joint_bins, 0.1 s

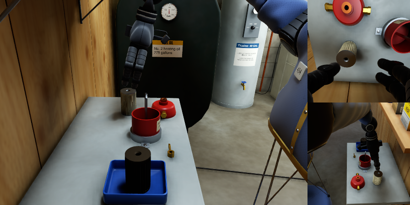R joints 135 33 -117 128 -66 14 87, 643 -108 149, 24 3 -97, -10 100 1, 72, tips 0 -49 177, 15 47 178, -15 46 178. Torso joints 459. Camera 511 631 389, 7 -91 -41, -100 -9 2

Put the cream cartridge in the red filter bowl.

127 131 126 129 128 125 126 122 128 128 128 128 128 128 128 128 128 128
